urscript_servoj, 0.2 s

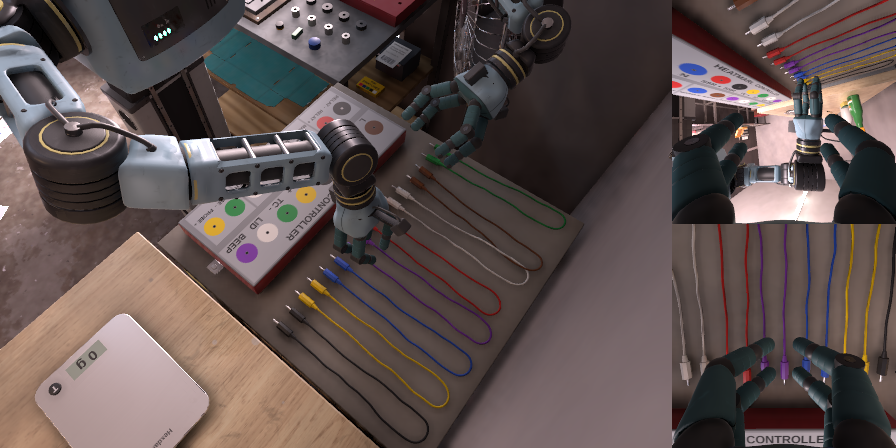R joints 95 17 -111 82 -94 66 -24, 546 -47 63, 20 0 -98, 1 -100 0, 18, tips 19 -17 131, 19 17 131, -19 17 131, -19 -17 131. L joints 92 36 -111 58 -17 83 -24, 533 127 174, -29 -82 -50, 90 -41 15, 84, tips 19 50 131, 19 -50 131, -19 -50 131, -19 50 131. Torso joints 732. Base. Camera 745 -328 751, -34 35 -87, 77 64 -4
servoj([1.6561, 0.3002, -1.9344, 1.4309, -1.6387, 1.1605, -0.4106]) # right
rq_move(214) # right
set_thumb([0.019, -0.017, 0.131]) # right
set_index([0.019, 0.017, 0.131]) # right
set_middle([-0.019, 0.017, 0.131]) # right
set_ring([-0.019, -0.017, 0.131]) # right
servoj([1.6115, 0.6352, -1.9319, 1.0060, -0.2943, 1.4447, -0.4149]) # left
rq_move(63) # left
set_thumb([0.019, 0.050, 0.131]) # left
set_index([0.019, -0.050, 0.131]) # left
set_middle([-0.019, -0.050, 0.131]) # left
set_ring([-0.019, 0.050, 0.131]) # left
set_torso([0.732])
set_base([0.000, 0.000, 0.0000])

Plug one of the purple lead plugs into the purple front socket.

servoj([1.6083, 0.2836, -1.9567, 1.4015, -1.6770, 1.1140, -0.4007]) # right
rq_move(213) # right
set_index([0.019, -0.051, 0.131]) # left
set_middle([-0.019, -0.051, 0.131]) # left
set_ring([-0.019, 0.051, 0.131]) # left
